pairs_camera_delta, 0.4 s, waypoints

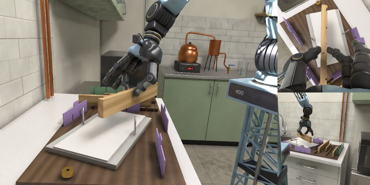R -20 -14 684, -35 92 -14, -82 -23 52, 13, tips 0 -19 175, 30 97 176, 0 17 178, -30 97 176. Camera 331, 6 -96 -26

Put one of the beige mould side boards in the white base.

position x=+12 y=+21 z=-78 rotation rx=+0.4 ry=-13.2 rz=-3.7 grip=-13 thumb thumb_x=+0 thumb_y=+23 thumb_z=-11 index index_x=+0 index_y=+0 index_z=+0 middle middle_x=+0 middle_y=-36 middle_z=-19 ring ring_x=+0 ring_y=+0 ring_z=+0
